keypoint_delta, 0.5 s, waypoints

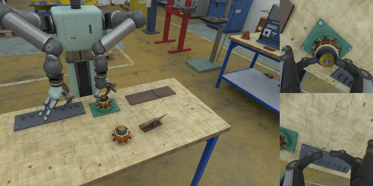R -356 615 714, 0 100 0, -62 0 -78, 15, tips 0 -17 129, 23 103 129, 0 15 130, -23 103 129. L -192 689 918, 0 100 -1, -50 -1 -87, 39, tips 0 29 128, 23 -94 137, 0 -28 130, -23 -91 138. Base. Camera 771, 3 57 82, 100 -5 0

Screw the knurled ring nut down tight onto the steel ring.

R500500500499499500499499500t500500500i500500500m500500500r500500500 L499500500564500509438500491t500500500i500490492m500501500r500489491 B500500500
